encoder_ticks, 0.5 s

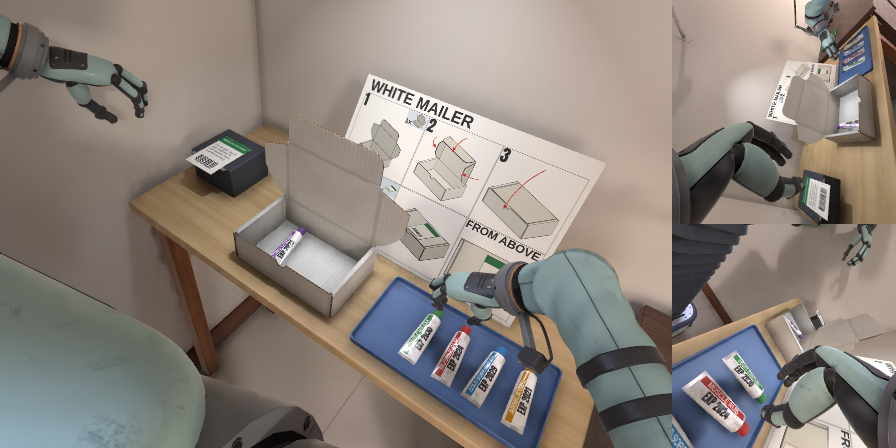R joints 19 54 -21 106 98 -73 -38, 442 -258 875, 24 -4 -97, 18 98 0, 36, tips 13 15 104, 18 63 106, 3 64 106. L joints 19 26 23 133 102 -124 11, 417 277 1056, 38 -1 -93, -60 76 -25, 26, tips 13 -20 104, 18 -59 105, 4 -58 105. Torso joints 291. Base. Camera 38 -202 1384, 67 24 -70, 40 -91 7
2266,2663,1813,3249,3165,1213,1617,36,13,15,104,18,63,106,3,64,106,2268,2343,2308,3563,3203,641,2178,26,13,-20,104,18,-59,105,4,-58,105,291,0,0,2048

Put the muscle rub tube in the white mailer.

2239,2650,1825,3173,3185,1234,1508,36,13,15,104,18,63,106,3,64,106,2268,2343,2308,3563,3203,641,2178,27,13,-20,104,18,-59,105,4,-58,105,291,0,0,2048
